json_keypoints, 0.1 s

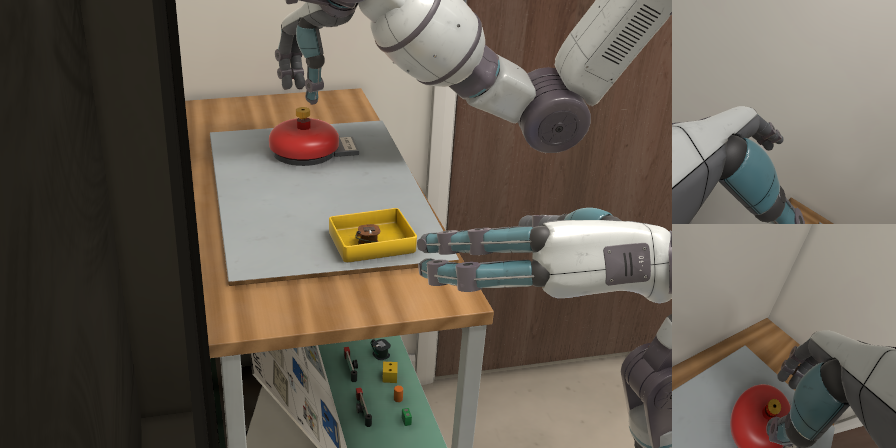R 612 -463 136, 6 3 -100, 14 -99 -2, 55, tips 22 20 153, 34 96 154, 9 95 154. L 627 241 242, 38 -86 -33, -92 -35 -16, 119, tips 21 13 152, 30 -130 154, 6 -130 154. Base. Camera 992 883 684, -27 -82 -51, -95 31 0
{"right": {"points": [604.7, -467.0, 255.9, 607.2, -426.5, 136.9, 617.5, -500.4, 135.4], "thumb": [21.6, 20.2, 153.1], "index": [33.7, 95.6, 154.3], "middle": [9.3, 94.9, 154.3]}, "left": {"points": [581.3, 344.7, 281.6, 562.8, 217.0, 230.9, 691.3, 265.1, 253.2], "thumb": [21.4, 13.5, 151.9], "index": [29.9, -129.6, 153.6], "middle": [5.8, -130.1, 154.5]}, "base": [0.0, 0.0, 0.000]}

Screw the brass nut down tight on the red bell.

{"right": {"points": [611.4, -466.5, 255.8, 608.0, -428.9, 136.3, 618.5, -500.5, 135.4], "thumb": [21.6, 21.7, 153.1], "index": [33.8, 95.1, 154.3], "middle": [9.4, 93.8, 154.3]}, "left": {"points": [581.4, 343.6, 282.1, 562.8, 215.9, 231.4, 691.3, 264.0, 253.6]}, "base": [0.0, -0.1, 0.000]}
